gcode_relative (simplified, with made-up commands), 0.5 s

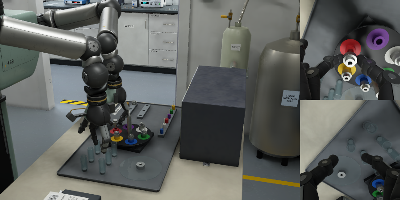R 586 -229 120, -1 0 -100, -78 62 1, 40, tips 0 -30 145, 23 101 131, 0 28 147, -23 101 131. L 532 16 79, 0 -1 -100, 85 52 0, 18, tips 0 19 144, 23 -78 145, 0 -17 146, -23 -82 144. Base. Camera 1036 -1081 670, -29 88 -38, 95 31 0

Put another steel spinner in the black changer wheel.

T1 G91 G1 X0.0 Y0.0 Z0.0 A0.0 B0.0 C0.0 S40.3
T2 G91 G1 X0.4 Y0.6 Z-12.3 A0.5 B-0.1 C0.0 S3.7
